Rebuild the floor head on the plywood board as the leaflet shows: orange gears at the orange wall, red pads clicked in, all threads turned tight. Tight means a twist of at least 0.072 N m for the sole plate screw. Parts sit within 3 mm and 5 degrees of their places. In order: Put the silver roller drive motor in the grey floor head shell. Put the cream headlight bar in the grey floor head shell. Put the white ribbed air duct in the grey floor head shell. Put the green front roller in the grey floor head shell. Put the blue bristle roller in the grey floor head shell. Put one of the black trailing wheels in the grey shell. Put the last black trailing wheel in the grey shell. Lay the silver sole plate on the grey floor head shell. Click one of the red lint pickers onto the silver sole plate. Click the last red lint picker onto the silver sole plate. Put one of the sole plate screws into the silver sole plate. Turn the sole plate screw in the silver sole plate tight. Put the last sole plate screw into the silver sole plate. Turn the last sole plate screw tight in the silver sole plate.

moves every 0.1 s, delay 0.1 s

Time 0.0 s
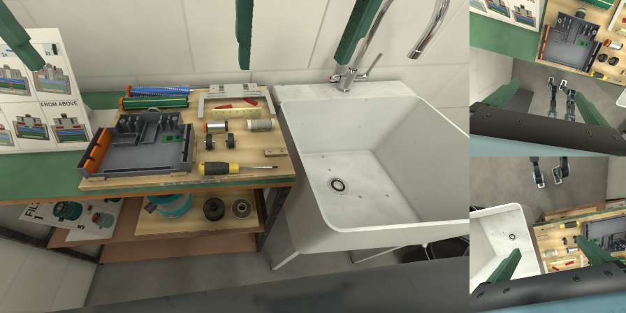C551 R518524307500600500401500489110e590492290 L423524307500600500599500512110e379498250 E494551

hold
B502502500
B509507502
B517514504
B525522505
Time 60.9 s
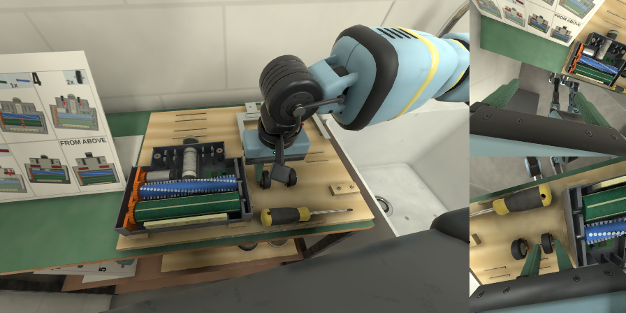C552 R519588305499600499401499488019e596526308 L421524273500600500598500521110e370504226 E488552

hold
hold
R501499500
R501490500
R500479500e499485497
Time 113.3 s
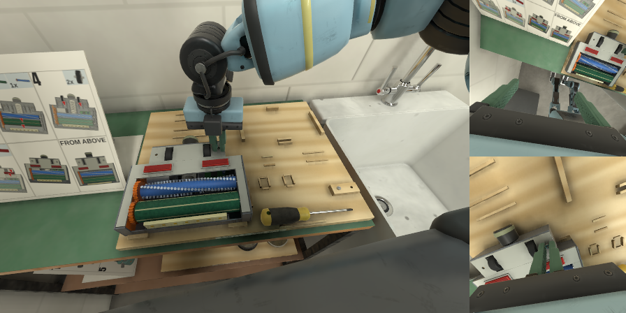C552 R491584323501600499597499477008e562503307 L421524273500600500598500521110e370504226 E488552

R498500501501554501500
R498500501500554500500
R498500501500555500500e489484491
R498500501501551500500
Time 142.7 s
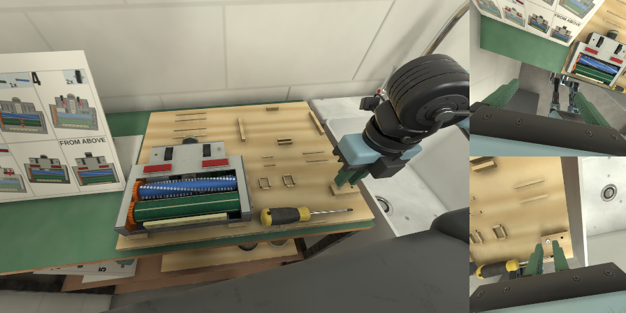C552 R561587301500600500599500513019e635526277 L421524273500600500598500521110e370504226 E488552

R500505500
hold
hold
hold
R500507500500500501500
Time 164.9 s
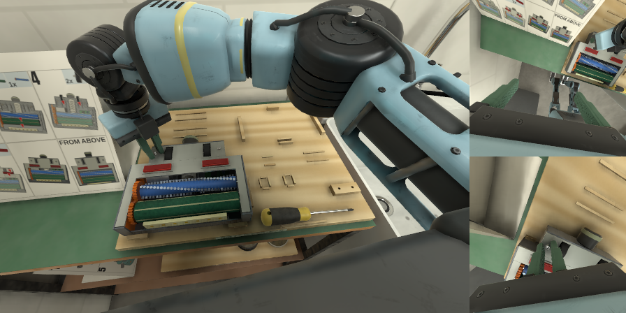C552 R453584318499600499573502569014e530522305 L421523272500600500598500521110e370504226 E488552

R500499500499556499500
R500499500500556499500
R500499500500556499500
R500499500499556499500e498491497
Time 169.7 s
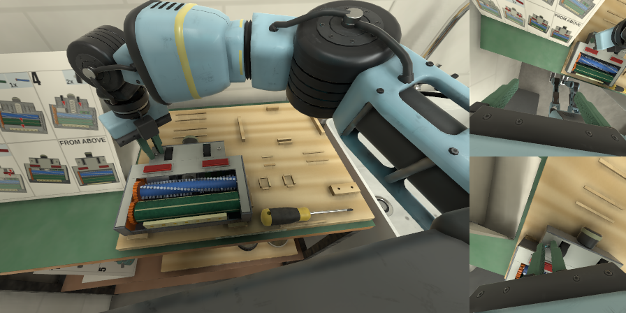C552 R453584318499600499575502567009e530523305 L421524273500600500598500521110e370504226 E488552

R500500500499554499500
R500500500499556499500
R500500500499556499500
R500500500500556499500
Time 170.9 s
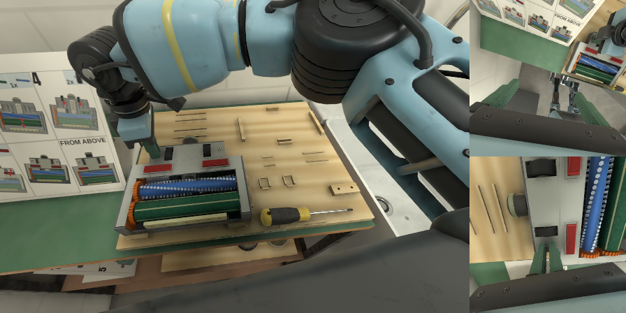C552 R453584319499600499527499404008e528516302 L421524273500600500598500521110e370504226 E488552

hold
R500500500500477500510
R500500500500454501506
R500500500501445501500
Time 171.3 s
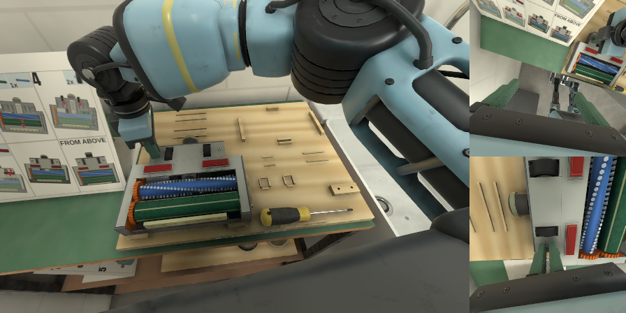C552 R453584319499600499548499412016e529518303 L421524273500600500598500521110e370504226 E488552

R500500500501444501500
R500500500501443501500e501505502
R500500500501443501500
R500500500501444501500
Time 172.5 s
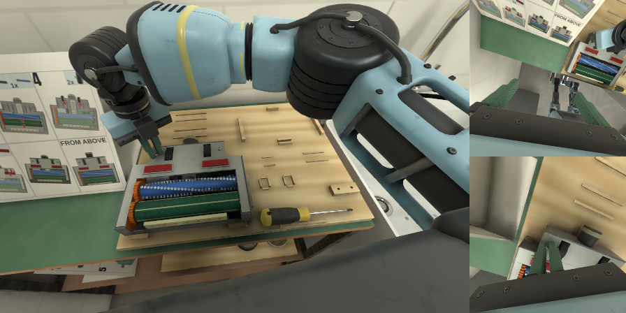C552 R453584319499600499584502553007e530523305 L421524273500600500598500521110e370504226 E488552

R500500500499557499500
R500500500500556499500
R500500500500556499500
R500500500499556499500
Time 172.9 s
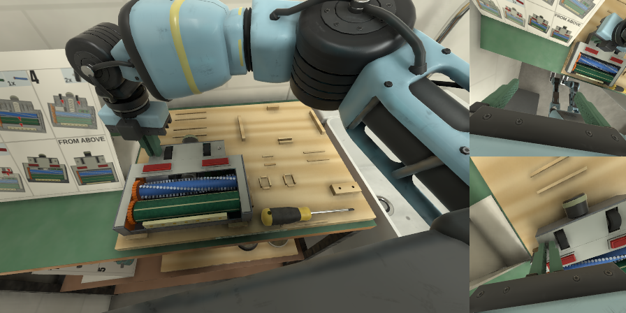C552 R453583318498600499596501473007e530518303 L421523272500600501598500521110e370503226 E488552

R500500500499556499500
R500500500499556499500
R500500500499553499500
R500500500499533499500
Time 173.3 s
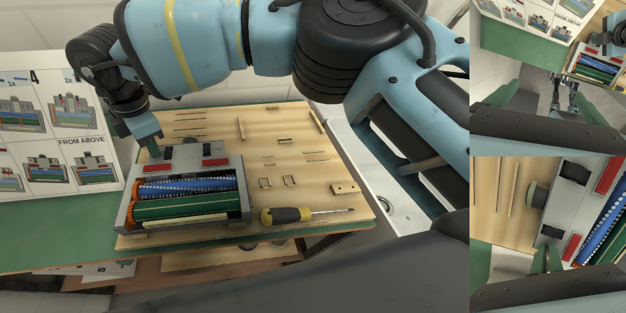C552 R453583318498600499545500411007e529515302 L421523272500600500598500521110e370503226 E488552

R500499500499508499510
R500499500500479500506
R500500500500456501500
R500501500500445501500
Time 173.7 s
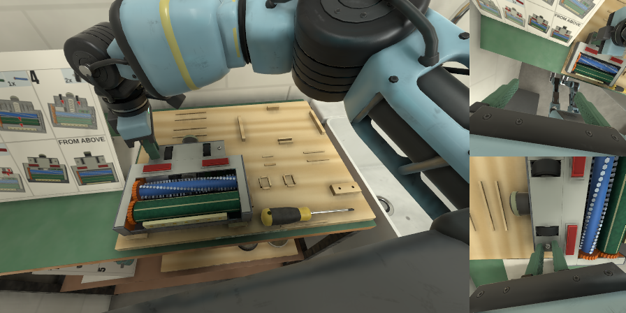C552 R453583318499600499548500412013e529516303 L421523272500600500598500521110e370503226 E488552

R500501500501444501500
R500500500501444501500
R501500500501444501500
R500500500501444501500
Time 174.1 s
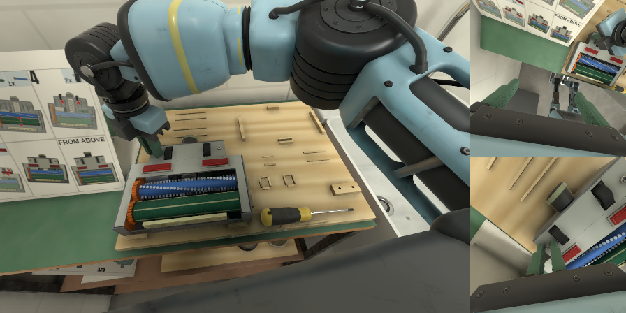C552 R453583318499600498597501477013e530520304 L421523272500600500598500521110e370503226 E488552

R500500500501444501500e499502501
R500500500501444501500
R500500500501447501500
R500502500500467500500
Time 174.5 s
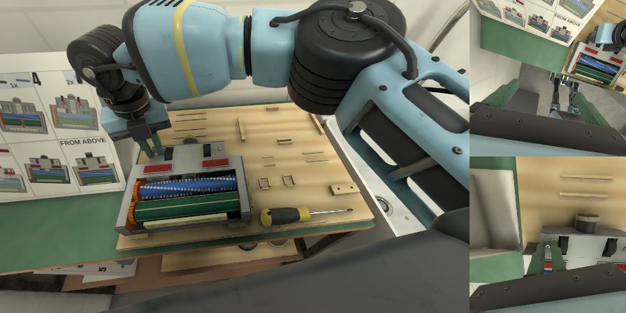C552 R453584319499600499583502556013e530523305 L421524273500600500598500521110e370504226 E488552

R500499501500492500487
R500500500500522500500
R500500500500544499500
R500500500499554499500
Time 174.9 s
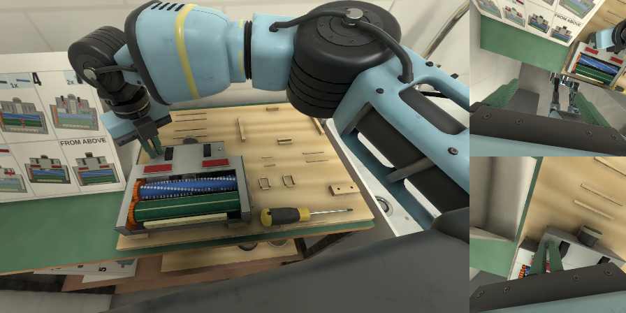C552 R453584319499600499585502553007e530522305 L421524273500600500598500521110e370504226 E488552

R500500500499556499500
R500500500499556499500
R500500499499556499500
R500500499500556499500
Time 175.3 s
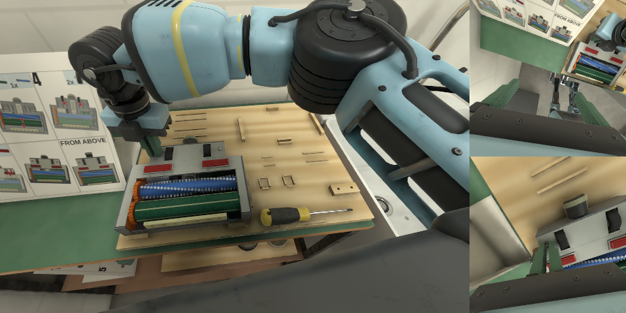C552 R453584319499600498596501474007e529520304 L421524273500600500598500521110e370504226 E488552

R500500499500557499500
R500499499499556499500e497490496
R500499499499553499500
R499499499499533499500
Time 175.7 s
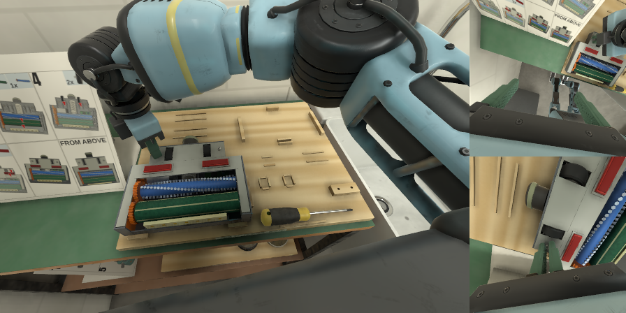C552 R453584319499600499546500411007e529516302 L421524273500600500598500521110e370504226 E488552

R499499500499509500510
R499499500500479501507
R500500500500455501500
R501501500500445501500
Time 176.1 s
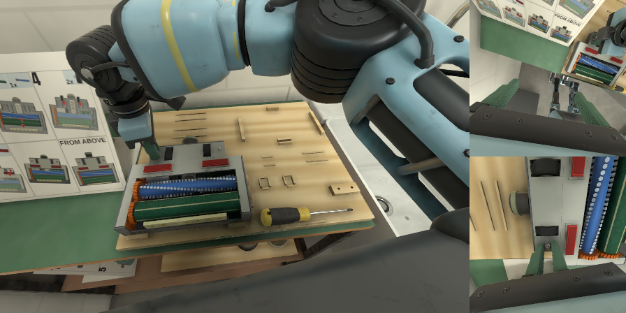C552 R453584319499600499548500412014e529517303 L421524273500600500598500521110e370504226 E488552

R501500501500444501500
R500500500501445501500
R500500500501444501500
R500500500501444501500
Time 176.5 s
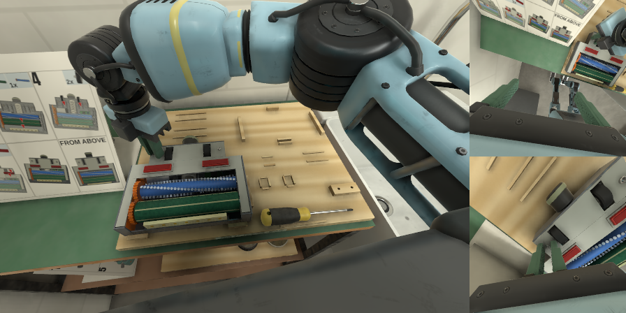C552 R453584318499600499597501477014e530521304 L421524273500600500598500521110e370504226 E488552

R500500501501444501500
R500500500501444501500
R500501500501448501500
R500500500500467500500
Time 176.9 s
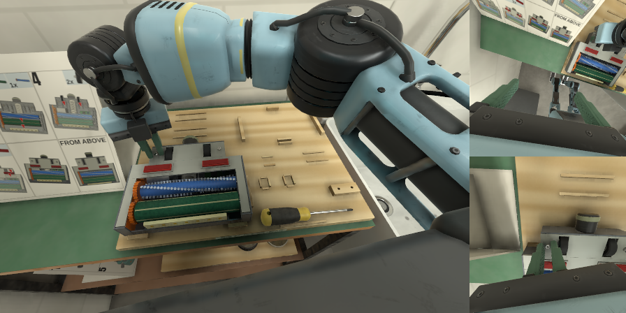C552 R453584318498600499583502556014e530524305 L421524273500600500598500521110e370504226 E488552

R500500500500488500500
hold
R500500500
R500500500500504500486
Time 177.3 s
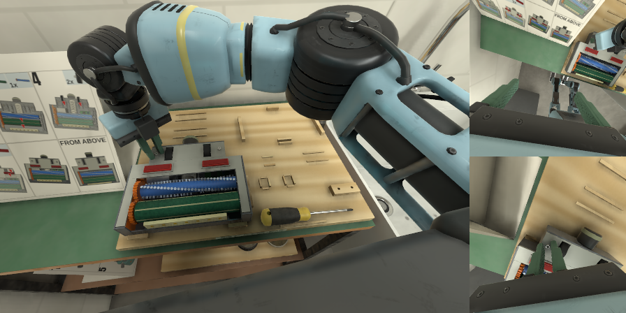C552 R453584318499600499570502571014e530524305 L421524273500600500598500521110e370504226 E488552

R500500500500523500500e499495500
R500500500499544499500
R500500500499555499500
R500500500499556499500
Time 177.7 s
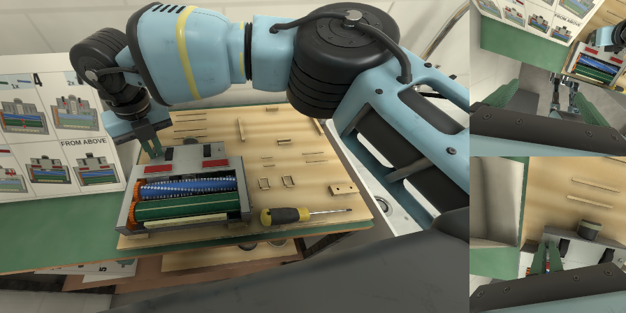C552 R453585319499600498594502535007e530523305 L421525273500600500598500521110e370504226 E488552

R500500500500556499500
R500500500500556499500e497491497
R500500500499556498500
R500500500499556498500
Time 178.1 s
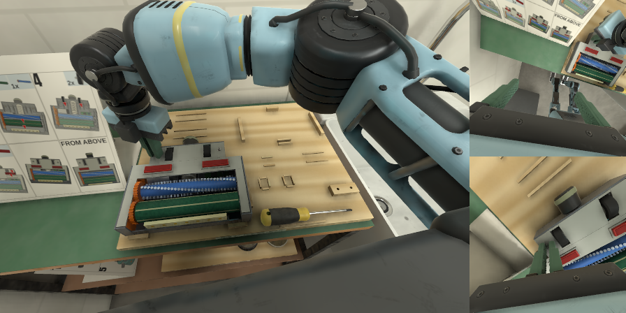C552 R453584319498600499589501454007e529519304 L421524273500600500598500521110e370504226 E488552

R500499500499556499500
R500499500499552499500
R500499500499534499500
R500499500500509500510
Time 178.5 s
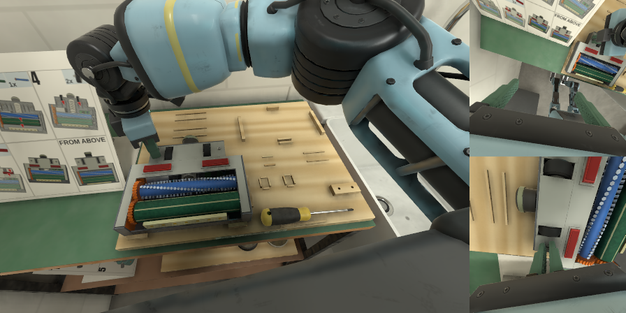C552 R453584318499600499532499405007e528516302 L421523272500600500598500521110e370504226 E488552

R500499500500479501506
R500500500500456501500
R500501500501445501500
R500501500501443501500
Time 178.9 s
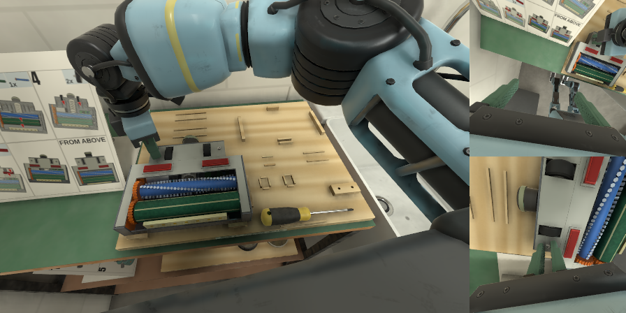C552 R453584319498600498565500424013e529518304 L421524272500600500598500521110e370504226 E488552

R500500500501444500500
R500500500501444501500
R500500500501444501500e500502501
R501500500501444501500
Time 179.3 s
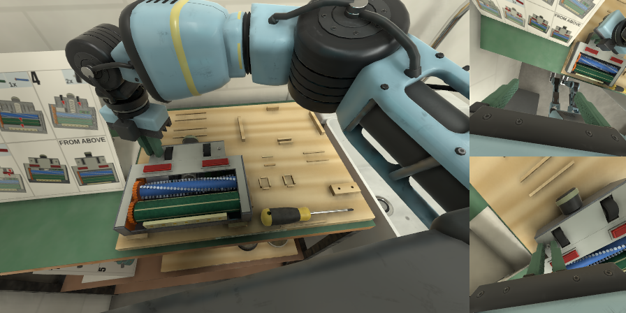C552 R453584318499600499600501497013e530521304 L421524272500600500598500521110e370504226 E488552

R500500500501444501500
R500501500500447501500
R500500501500467500500
R500500500500492500487
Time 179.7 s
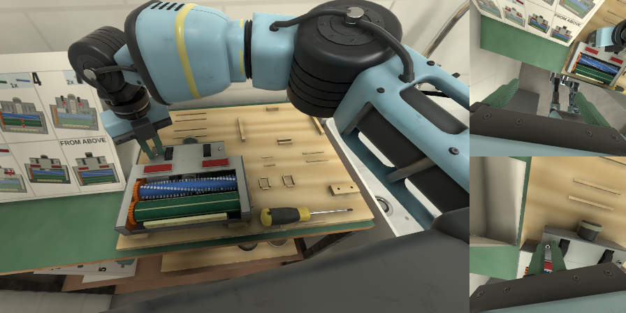C552 R453584319499600498573502568013e530523305 L421524273500600500598500521110e370504226 E488552

R500500499500521500500
R500500500500544499500
R500500500499554499500
R500500500499557499500
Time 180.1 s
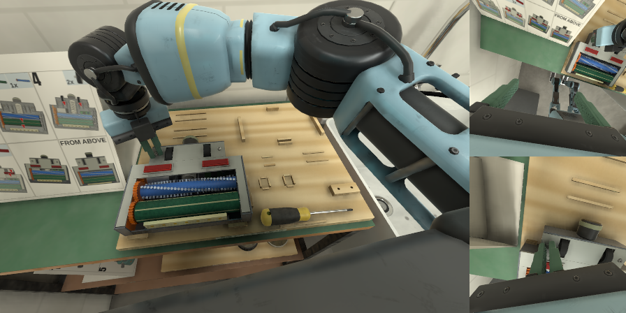C552 R453584319499600499594502535007e530522305 L421524273500600500598500521110e370504226 E488552

R500500500500557499500
R500500500500556499500
R500500500499555499500
R500500500499556499500e497490496
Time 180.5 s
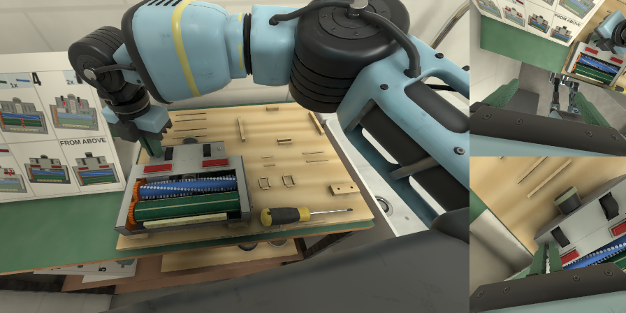C552 R453584319498600499589501454007e530520304 L421524273500600500598500521110e370504226 E488552

R500500500499556499500
R500500500499553499500
R500500500500488500500
hold
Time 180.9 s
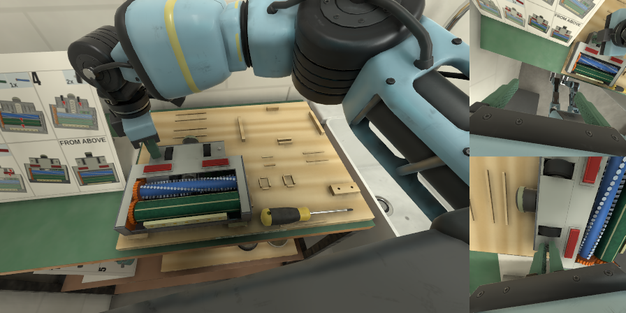C552 R453584319498600499537500407008e529517303 L421524273500600500598500521110e370504226 E488552

hold
hold
hold
R500500500501477500510
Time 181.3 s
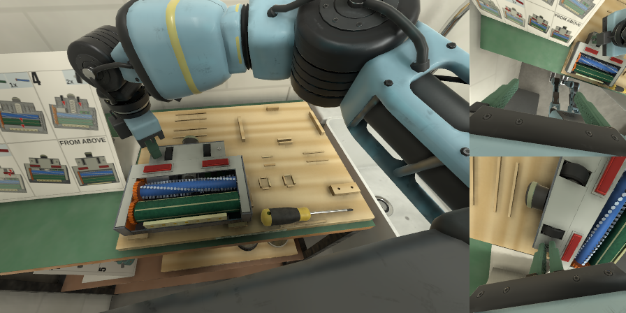C552 R453584319498600499563500422008e529518303 L421524273500600500598500521110e370504226 E488552

R500500500501454501506
R500500500501445501500
R501500501501444501500
R500500500501445501500
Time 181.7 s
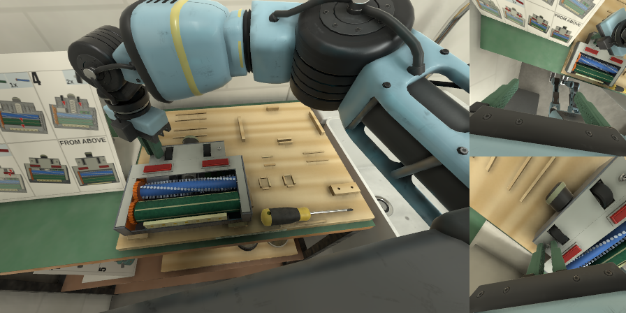C552 R453584319498600499597501475014e530521304 L421524273500600500598500521110e370504226 E488552

R500500500501448501500
R500500500500467500500
R500501501500490500486
R499500500500509500500
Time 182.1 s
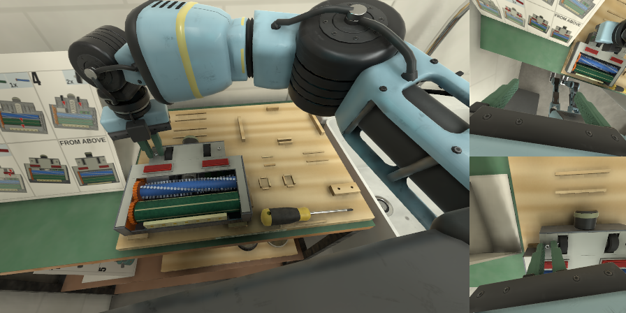C552 R453584319499600499594502534014e530523305 L421524273500600500598500521110e370504226 E488552

R500500500500520500500
R500500500500526500500
R500500500500528499500
R500500500499528499500e499493497
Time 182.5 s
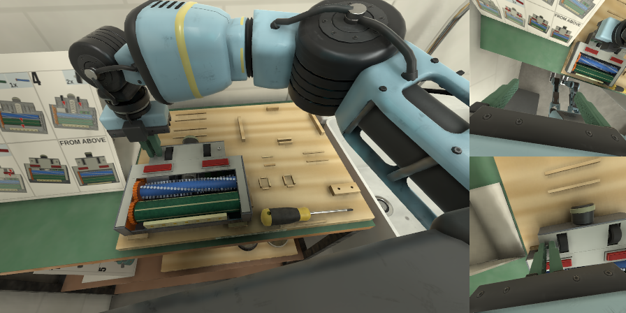C552 R453584319498600499600502505007e530522305 L421524273500600500598500521110e370504226 E488552

R500500500499528500500
R500500500500528500500
R500500500500527500500
R500500500500521499500
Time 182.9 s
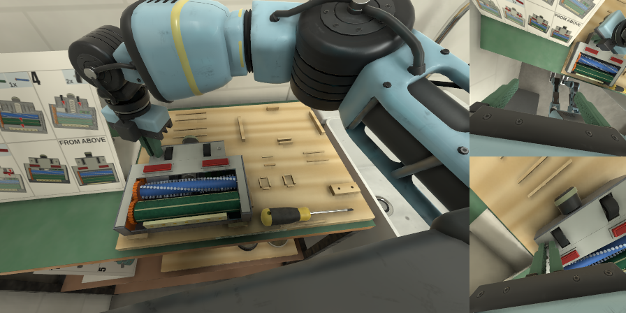C552 R453584319498600499593502464007e530519304 L421524272500600500598500521110e370504226 E488552

R500500500500514499500
R500499500500510500500
R500499500499509501500
R500499500499509500500
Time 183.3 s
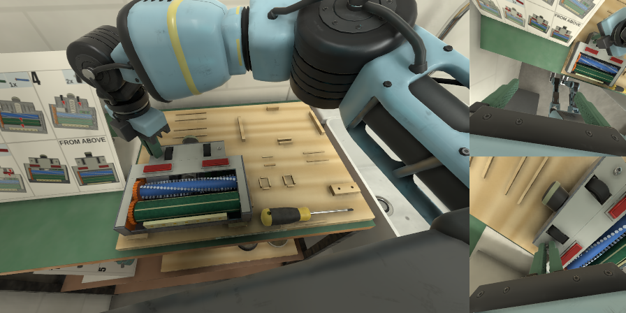C552 R454584319499600499584501445007e529518304 L421524272500600500598500521110e370504226 E488552

R500500500500509500500
hold
R500499500500502500500
hold
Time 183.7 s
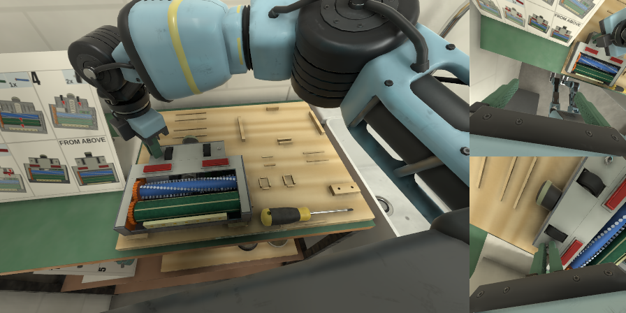C552 R454584319498600499578501437007e529518303 L421524272500600500598500521110e370504226 E488552

hold
hold
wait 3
R500499500500511500500
R500498500500523500500
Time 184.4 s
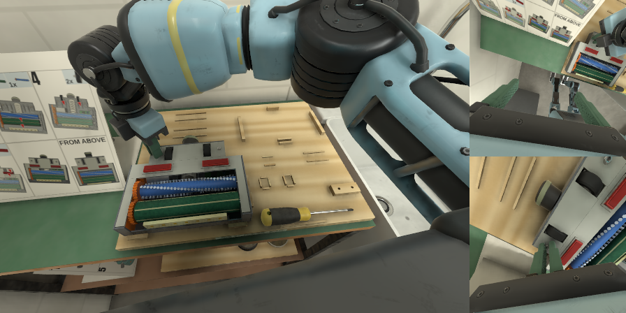C552 R454584319499600499577500436007e529518303 L421524272500600500598500521110e370504226 E488552

R499499499500528500500
R499499499500526500500
R500499500500517500500
R500499500
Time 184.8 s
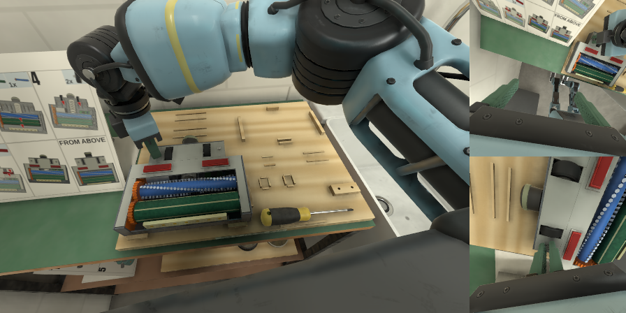C552 R453584318498600499548500412007e529516303 L421524272500600500598500521110e370504226 E488552

hold
hold
R500499500500500500510
R500499500500500500508
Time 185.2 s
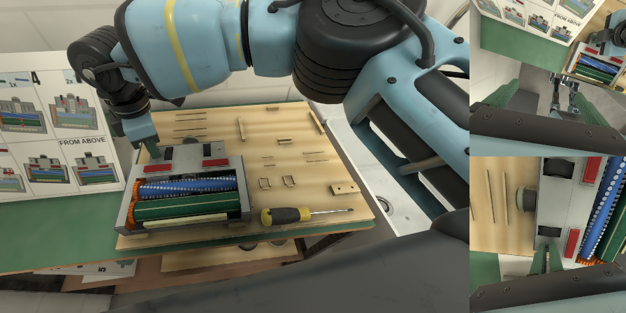C552 R453584319498600499546500411009e529516303 L421524272500600500598500521110e370504226 E488552

R500499500
hold
R500495500
R500485500
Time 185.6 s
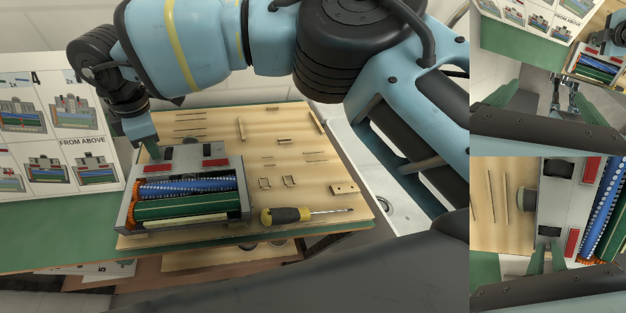C552 R453583319498600499546500411015e529516303 L421524272500600500598500521110e370504226 E488552

R504474500
R511466499
R523467500500500500540
R537477500499500500540
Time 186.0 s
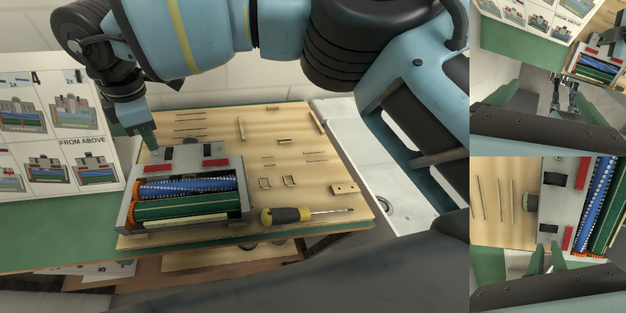C552 R457572319498600500546501411016e535509303 L421524272500600500598500521110e370504226 E488552

R546485501499500500538
R549487501
R550487500
R549488500500500499500
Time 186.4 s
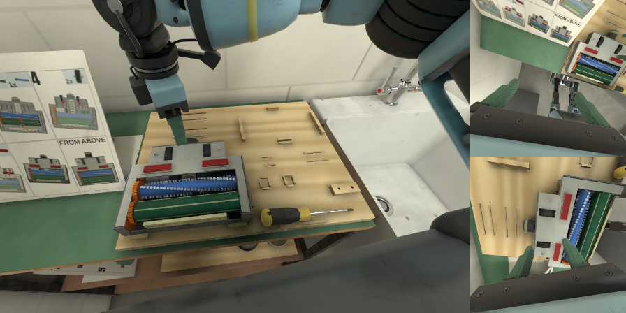C552 R476565319498600499546500411060e556502306 L421524272500600500598500521110e370504226 E488552

R549488500
R549489500
R549489500e547494493
R549488501e547494490
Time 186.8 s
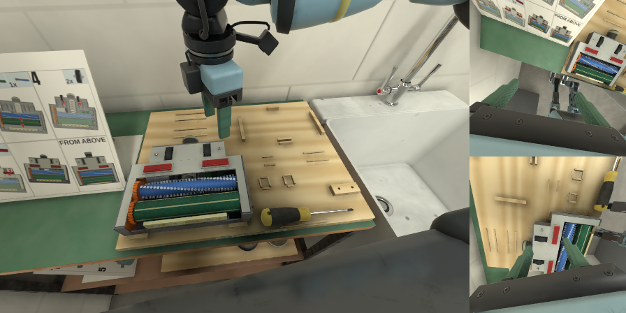C552 R497560319498600499546500411060e577499305 L421524272500600500598500521110e370504226 E488552

R548488501
R546489500
R538491500
R528493500
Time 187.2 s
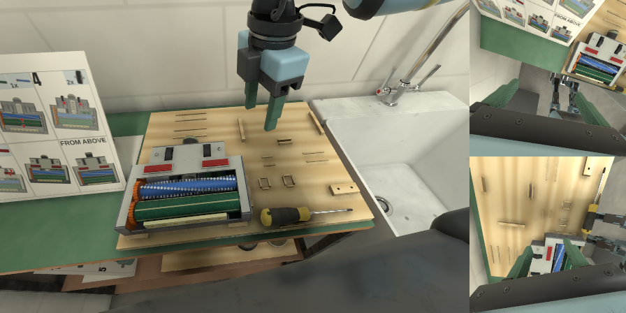C552 R517555319498600499545500411060e594500300 L421524273500600500598500521110e370504226 E488552

R516496500
hold
R501500500
hold
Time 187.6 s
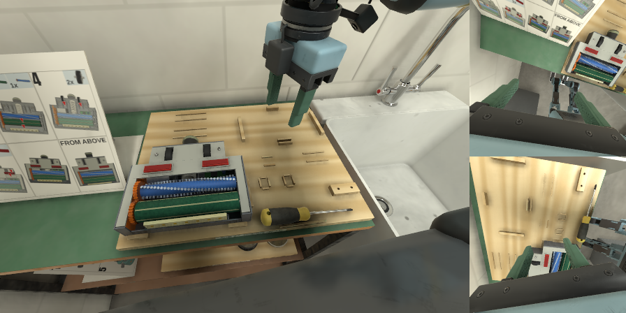C552 R523554319498600499546500411060e598500299 L421524273500600500598500521110e370504226 E488552

R500500500
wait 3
R500501500
hold
hold
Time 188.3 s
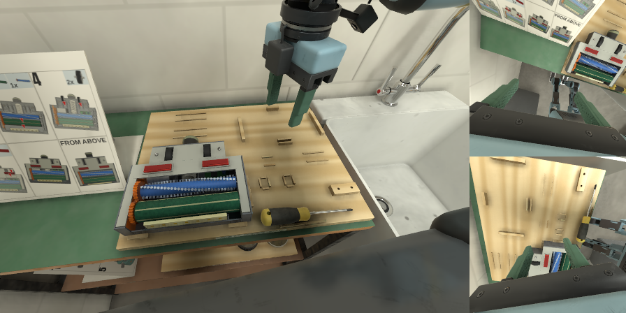C552 R523554319498600499546500411060e598500299 L421524273500600500598500521110e370504226 E488552

hold
hold
hold
hold
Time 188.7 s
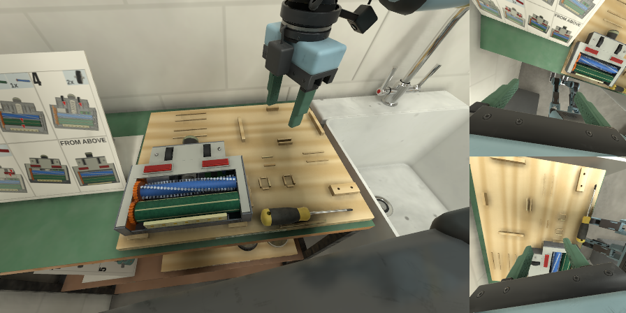C552 R523554319498600499546500411060e598500299 L421524273500600500598500521110e370504226 E488552

hold
hold
hold
hold
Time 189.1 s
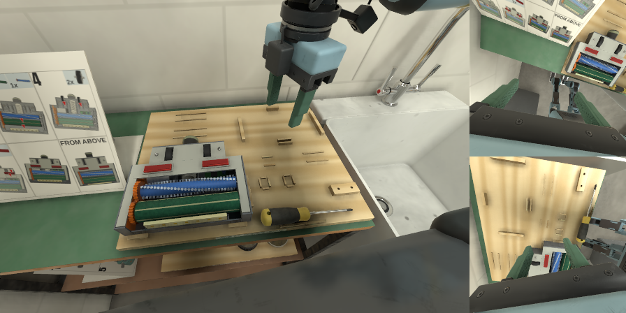C552 R523554319498600499546500411060e598500299 L421524273500600500598500521110e370504226 E488552

done
